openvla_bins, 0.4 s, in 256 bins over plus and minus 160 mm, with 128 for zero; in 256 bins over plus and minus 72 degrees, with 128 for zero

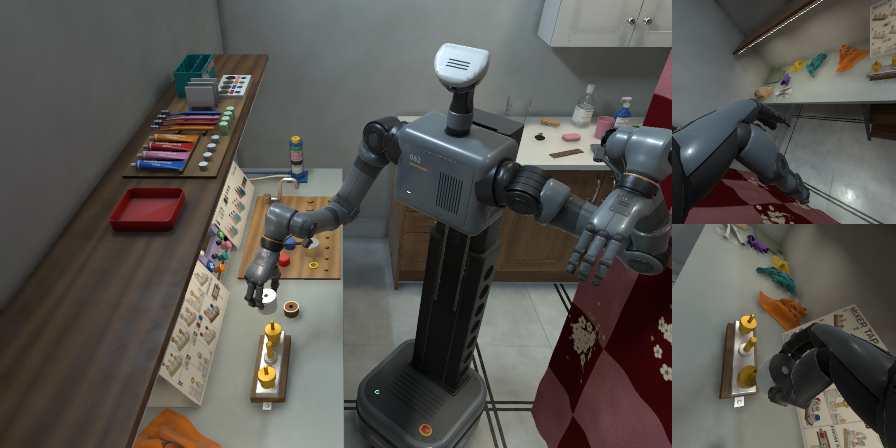R -190 197 1360, 0 81 59, -55 49 -67, 47, tips 17 17 124, 27 81 125, 6 80 125, -13 42 57. L 485 61 947, 0 80 60, 69 -43 58, 96, tips 17 13 122, 29 -106 123, 6 -107 125, -18 -107 121. Base. Camera 1158, 0 -80 -60

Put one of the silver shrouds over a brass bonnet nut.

127 173 66 128 127 127 85 128 128 128 128 128 128 128 128 128 128 128 128 128 128 128 128 128 128 255 128 128 128 128 128 128 128 128 128 128 128 128 128 128 128
